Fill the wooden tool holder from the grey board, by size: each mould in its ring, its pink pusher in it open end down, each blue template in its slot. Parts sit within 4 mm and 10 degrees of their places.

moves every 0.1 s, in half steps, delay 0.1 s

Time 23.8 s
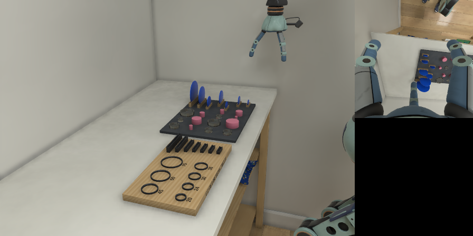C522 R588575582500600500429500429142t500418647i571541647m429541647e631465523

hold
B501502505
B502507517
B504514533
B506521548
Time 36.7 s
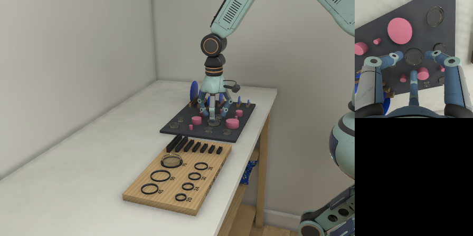C522 R525616527500600500405500469053t500465646i530517646m470517646e575485508

R500522500
R500516500
R500508500
hold
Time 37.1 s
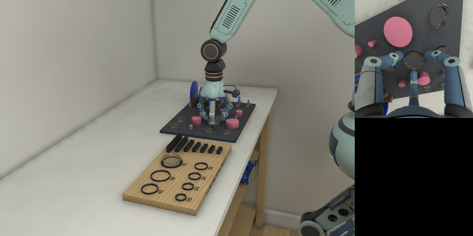C522 R525620527500600500405500469053t500465646i530517646m470517646e573487509

hold
Rt500504500i496498500m504498500
hold
Rt500504500i496498500m504498500
Rt500504500i496498500m504498500
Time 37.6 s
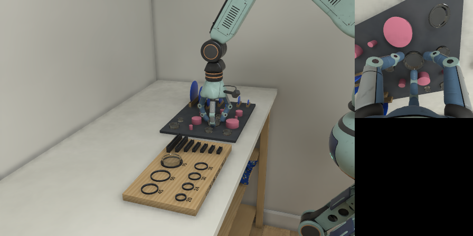C522 R525620527500600500405500469044t500470646i526515647m474515646e573487509

Rt500504500i496498500m504498500
Rt500501499i498499499m502499499
Rt500502499i496498498m504498498
hold
R500494500m503498499
R500484500
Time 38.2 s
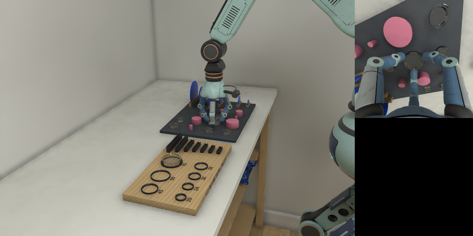C522 R525619527500600500405500469043t500470646i525514646m475515646e573487509

R493474486i497498499
R483468465
R470470443
R459478421
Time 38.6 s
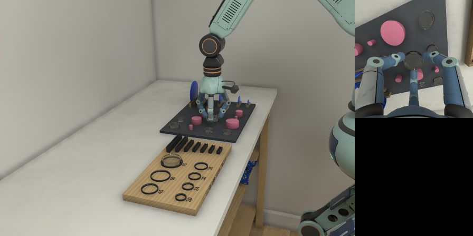C522 R522613520500600500405500469043t500470646i525514646m474515646e575484504

R452484408
R452490402
R451494403
R452494405
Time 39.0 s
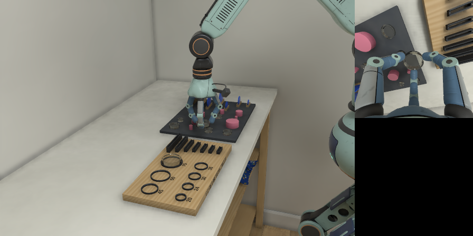C522 R511611499500600500405500469043t500470646i525514646m474515646e571485494

R452494402
R452496405
R454496406
R451494403
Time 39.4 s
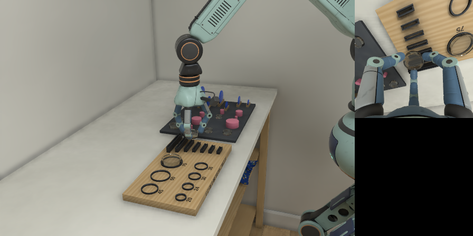C522 R501609478500600500405500469043t500470646i525514646m474515646e566489484

R451494403
R452496405
R451498403
R452500405
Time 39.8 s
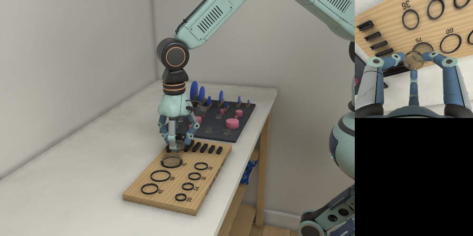C522 R490608456500600500405500469043t500470646i525514646m474515646e560497474

R455506410
R462514424500502500500
R474520450
R488524474
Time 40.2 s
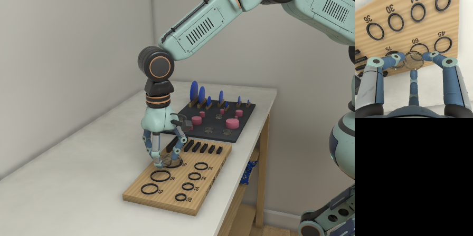C522 R482611440501600501405501470043t500470646i525514646m474515646e554508465

R495520493
R500510500
hold
hold
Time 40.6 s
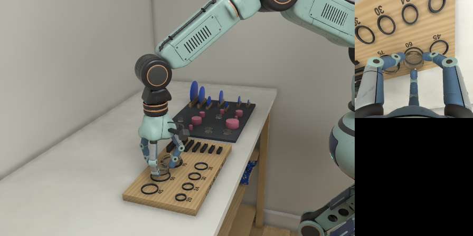C522 R482614439500600500405500469043t500470646i525514646m474515646e554510464

hold
R499506502
R497514500
R497516500
R500514500
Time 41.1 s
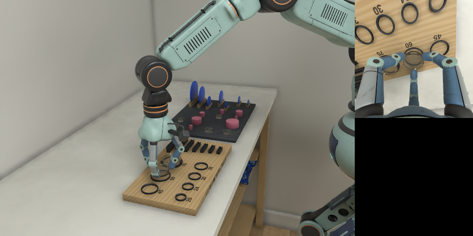C522 R481615439500600500405500469043t500470646i525514646m474515646e553512464

R500510500
R500506500i498499499m502498499
R500504500t500501500i499500500m501499500
R500500500t500499500i501501500m499501500
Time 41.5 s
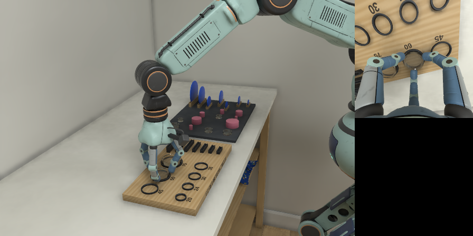C522 R481617439500600500405500469043t500470646i526514646m474515646e553512464

R500488500t500498500
R500478506t500501500i499499500m501499500
R504474527t500504499i496498499m505497499
R506478555
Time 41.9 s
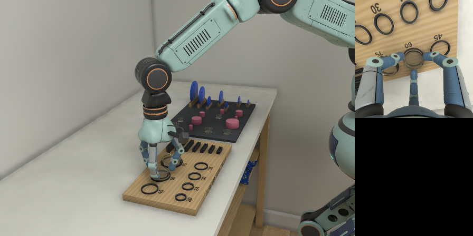C522 R481614440500600500405500469044t500469646i526515646m474515646e554509466

R507484579t500499500i501501500m499500500
R510490597t500499501i502501501m498501501
R512496604500498500500i502501501
R510496606
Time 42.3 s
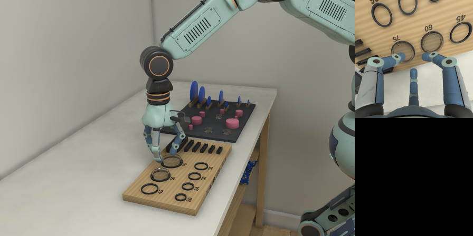C522 R483611458500600500405500469042t500470646i525514646m475514646e556503476

R510498603
R512498604
R510498606
R512498604
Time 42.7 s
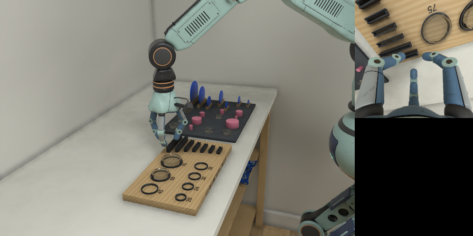C522 R485611482500600500405500469043t500471647i526515646m475514647e558500487

R511500601
R512498604
R510500606
R510502603
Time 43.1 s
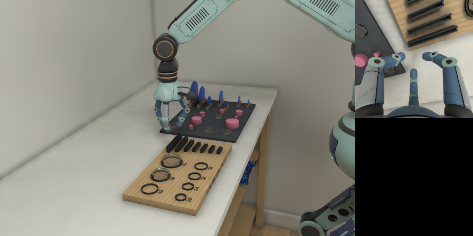C522 R488611505500600500405500469043t500471647i526515646m475514647e559499498

R509506591
R509510573
R504516542
R501520517500500500500
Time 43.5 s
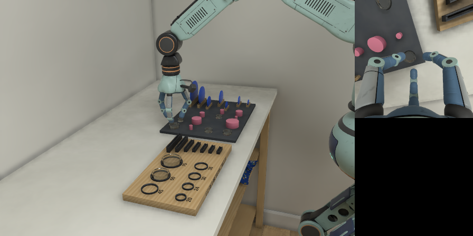C522 R490612523500600500405500469043t500471647i526515646m475514647e559502506

R500514503
hold
R500500500
hold
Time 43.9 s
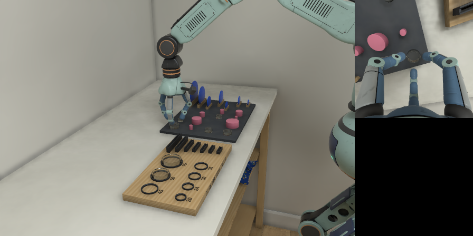C522 R489615524500600500405500469043t500471647i526515646m475514647e559503506

hold
R500510500
R500520500
R500522500
R500520500
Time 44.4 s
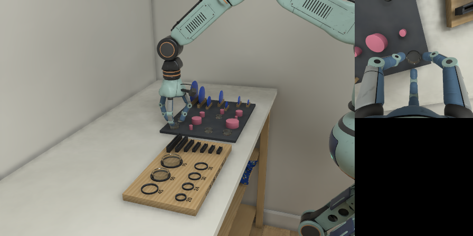C522 R489617524500600500405500469043t500471647i526515646m475514647e558505506

R500516500
R500510500
hold
hold
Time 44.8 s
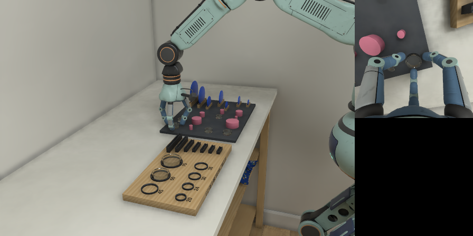C522 R489620524500600500405500469043t500471647i526515646m475514647e557506507

Rt500505500i496498500m505498500
hold
Rt500505500i496498500m505498500
Rt500505500i496498500m505497500
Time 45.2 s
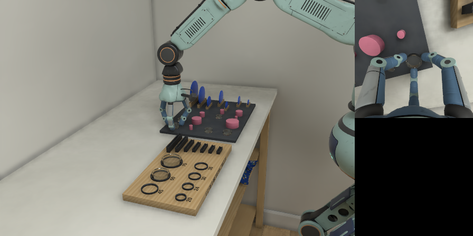C522 R489620524500600500405500469034t500475647i522513647m479513647e557506507

Rt500501500i496497500m500499500
Rt500503499i497498499m504497498
R500500500t500504498i496498498m505497497
R500490500
R500478497
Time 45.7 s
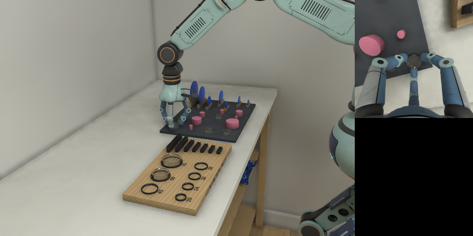C522 R489619524500600500405500469033t500476647i521513647m479512646e558506506

R497468479
R493464455
R490470428
R487478410
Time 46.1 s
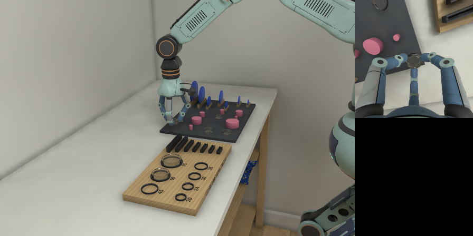C522 R488612515500600500405500469033t500476647i521513647m479513646e559501501

R485486403
R484492401
R486494402
R486496405
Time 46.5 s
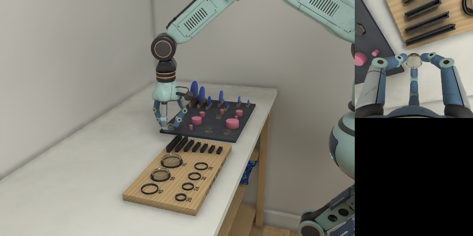C522 R485610493500600500405500469033t500476647i522513647m479513646e558500491

R484496401
R483496402
R484496401
R486494402
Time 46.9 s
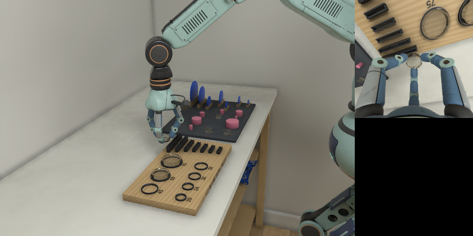C522 R482609471500600500405500469033t500476647i522513647m480513646e556502481

R486496402
R484496401
R484496401
R484496401
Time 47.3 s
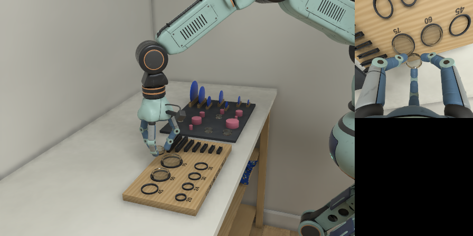C522 R479608449500600500405500469033t500476647i522513647m480513646e554507470

R486500402
R486506405i496497498m503497499
R487514416
R489520433
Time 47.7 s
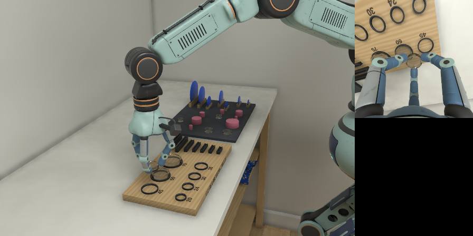C522 R476609429500600500405500469033t500476647i521512646m479512647e552517459

R494524464
R499524489
R500514500
R500506500
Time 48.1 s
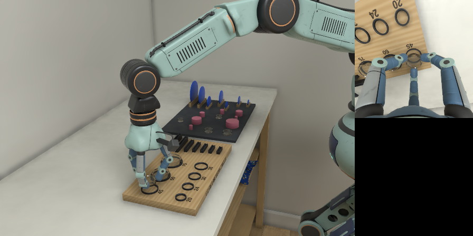C522 R475614424500600500405500469033t500476647i521512646m479512647e551522456

R500502500
hold
hold
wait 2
R500506500
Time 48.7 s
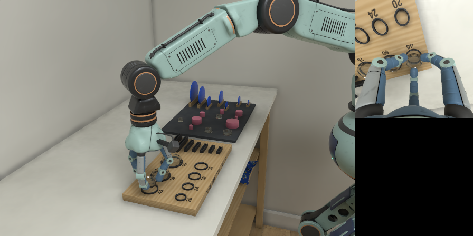C522 R475614424500600499405500469033t500476647i521512646m479512647e551522456

R502512501
R502514501
R500512500
R500510500
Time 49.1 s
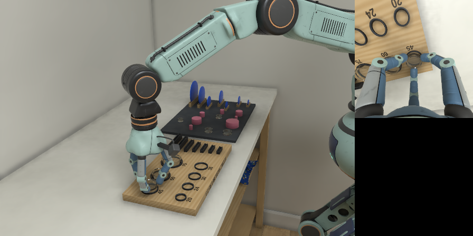C522 R476617424500600499405500469033t500476647i521512646m479512647e550523456

R500506500t500503499i498498499m503498499
Rt500501500i499499500m501499500
Rt500499500i501501500m499501500
Rt500497500i502501500m497501500
hold
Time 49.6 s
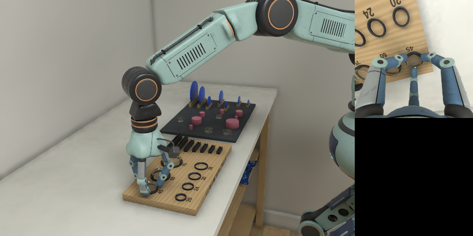C522 R476617424500600499405500469035t500475647i522513646m478513647e550523456

hold
Rt500499500
R500490500
R502478504t500502499m502499499
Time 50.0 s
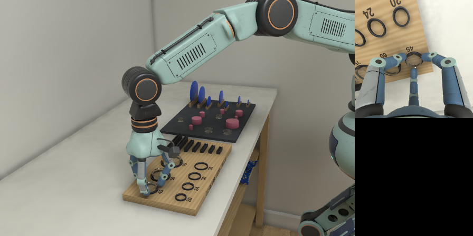C522 R476617424500600499405500469039t500473647i523513646m476514647e550523456

R518474523t500501500i499500501m501500500
R534478547t500501500i499500500
R548484567
R559490582
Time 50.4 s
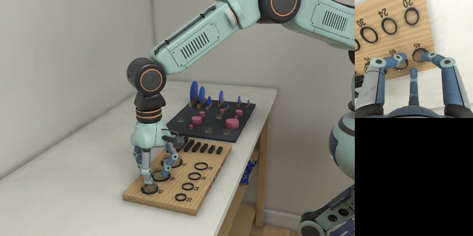C522 R481612431500600499405500469037t500474647i523514647m477513647e554510462

R563494587
R566496587
R567498588501502498500
R564498585
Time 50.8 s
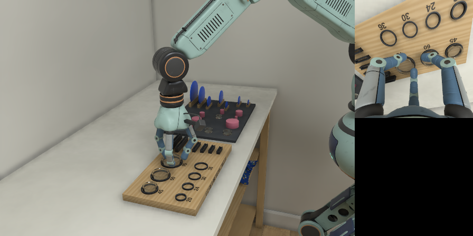C522 R495611451499600499405499469037t500474647i522513646m477514647e562494473

R561498586
R563498587
R564498588
R564498588
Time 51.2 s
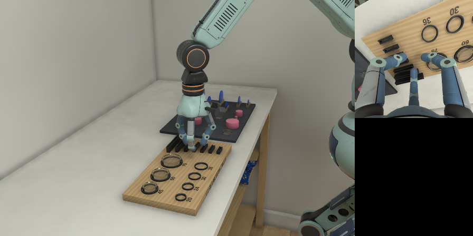C522 R509611470500600499405499470037t500474647i522513646m477514647e570485483

R564498588
R566500587
R566500587
R561502586
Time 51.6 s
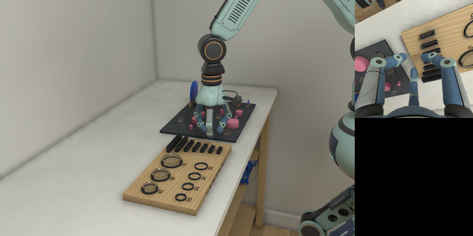C522 R523611490499600499405499469037t500474647i522513646m477514647e578479492

R555506575
R545510561
R527516536
R511520515
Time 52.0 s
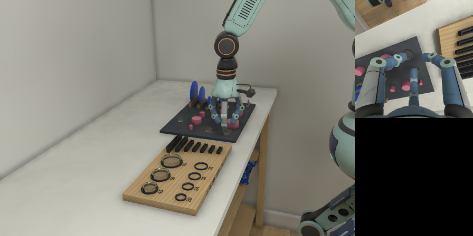C522 R534612505500600499405499470037t500474647i522513646m477514647e581477497

R502514504
R499506502
hold
hold
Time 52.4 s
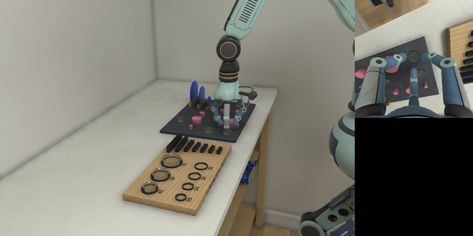C522 R534615506500600500405500469037t500474647i522513646m477514647e580478498

hold
R500508500
R500518500
R500524500
R500524500
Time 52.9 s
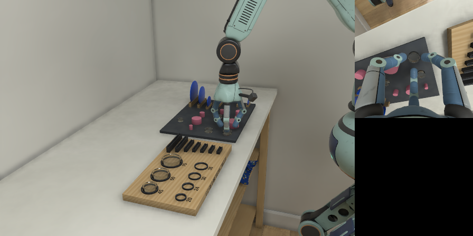C522 R534617506500600500405500470037t500474647i522513646m477514647e577480499

R499516502
R500508500
R500504500
hold
